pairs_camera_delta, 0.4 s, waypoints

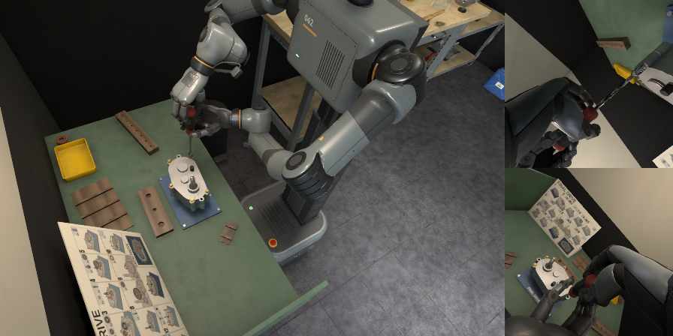R -181 -153 886, -15 56 82, -66 56 -50, 19, tips 17 27 124, 25 62 124, 6 63 125, -13 42 57. L -197 -120 940, -80 44 -41, 60 60 -53, 38, tips 17 -19 124, 26 -74 125, 6 -74 125, -15 -74 121. Base. Camera 1807, 10 -57 -82

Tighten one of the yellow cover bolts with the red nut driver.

R: position x=-10 y=-1 z=+0 rotation rx=-0.1 ry=+2.1 rz=-1.5 grip=-17 thumb thumb_x=+2 thumb_y=+17 thumb_z=-4 index index_x=-1 index_y=-7 index_z=-2 middle middle_x=+0 middle_y=-10 middle_z=-4 ring ring_x=+0 ring_y=+0 ring_z=+0 | L: position x=+0 y=+0 z=-1 rotation rx=+0.1 ry=+0.1 rz=+0.2 grip=-11 thumb thumb_x=+0 thumb_y=-6 thumb_z=+0 index index_x=+0 index_y=+6 index_z=+0 middle middle_x=+0 middle_y=+6 middle_z=+0 ring ring_x=+0 ring_y=+6 ring_z=+0
